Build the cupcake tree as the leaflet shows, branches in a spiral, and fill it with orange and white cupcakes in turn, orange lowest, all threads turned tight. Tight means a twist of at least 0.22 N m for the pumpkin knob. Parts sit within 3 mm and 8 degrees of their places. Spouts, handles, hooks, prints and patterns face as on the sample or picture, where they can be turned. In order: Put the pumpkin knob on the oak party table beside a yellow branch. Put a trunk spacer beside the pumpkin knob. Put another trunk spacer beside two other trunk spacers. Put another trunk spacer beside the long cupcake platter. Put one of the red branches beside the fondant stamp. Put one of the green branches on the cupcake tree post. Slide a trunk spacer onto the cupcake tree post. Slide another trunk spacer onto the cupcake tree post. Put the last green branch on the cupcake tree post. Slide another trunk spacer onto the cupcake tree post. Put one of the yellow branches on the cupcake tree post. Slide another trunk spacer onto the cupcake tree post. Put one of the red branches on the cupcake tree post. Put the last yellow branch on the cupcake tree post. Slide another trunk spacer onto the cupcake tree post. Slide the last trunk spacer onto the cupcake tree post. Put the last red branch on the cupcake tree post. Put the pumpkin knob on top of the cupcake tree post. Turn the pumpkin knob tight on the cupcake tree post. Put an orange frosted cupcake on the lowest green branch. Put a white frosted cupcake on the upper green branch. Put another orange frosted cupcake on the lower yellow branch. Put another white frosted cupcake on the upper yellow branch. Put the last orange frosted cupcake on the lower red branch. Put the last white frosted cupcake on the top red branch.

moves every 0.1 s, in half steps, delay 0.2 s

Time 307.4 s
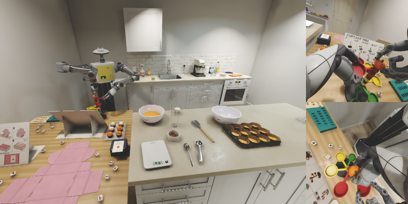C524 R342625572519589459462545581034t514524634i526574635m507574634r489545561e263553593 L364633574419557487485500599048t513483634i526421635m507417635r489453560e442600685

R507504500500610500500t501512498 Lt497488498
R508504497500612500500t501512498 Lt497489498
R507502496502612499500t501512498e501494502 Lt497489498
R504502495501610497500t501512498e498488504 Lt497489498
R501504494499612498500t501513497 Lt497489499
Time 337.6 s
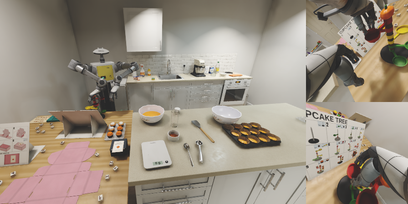C524 R348640554500600500413500451051t513518634i526585635m507585635r490543567e296549594 L390640580500600500528500596061t512488634i526410635m506410635r489456571e440567680

Rt500505500
Rt500505500
hold
Rt500503500i500498500 L498498508t500502500i500498500m500498500
Rt500501500i500499500m500499500 L492500539500498500500t499505500i500495500m500494500
Rt500499500i500501500m500501500 L483506573500496500500t499508500i500493500m500492500
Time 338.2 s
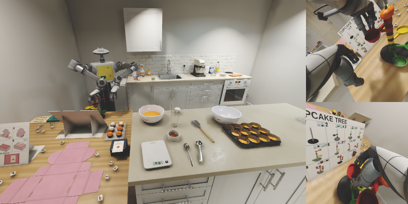C524 R348640554500600500412500452051t513518634i526585635m507584635r489545565e296549594 L390640580500600500528500596061t512488634i526410635m506410635r489456571e440567680

L465516594500492500500
R498496501i500501500m500502500 L448528597500490500500i500497500
R496466493t500499500i500501500 L430546576500486500500
R493434478t500497500i500503500m500503500 L414562548503484501500e474568471
R489428445t499496500r500499502 L408572512503484501500e449572447
